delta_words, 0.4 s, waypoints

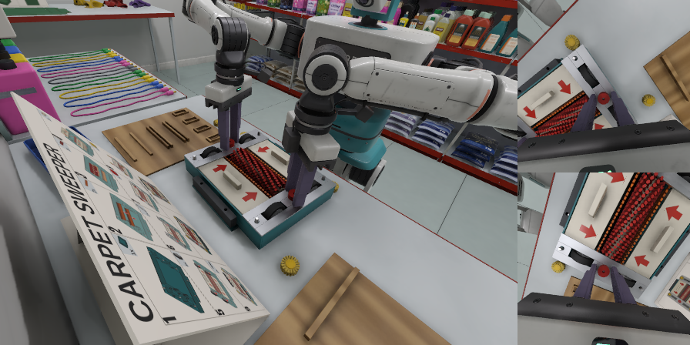R -50 363 550, 0 100 0, -49 0 -87, 35. L 109 362 363, 0 100 0, 24 0 -97, 36. Base. Camera 428, 5 65 76, 100 -8 0

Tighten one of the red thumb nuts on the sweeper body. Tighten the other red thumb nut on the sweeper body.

R right 0 ccw 51 L right 0 ccw 51
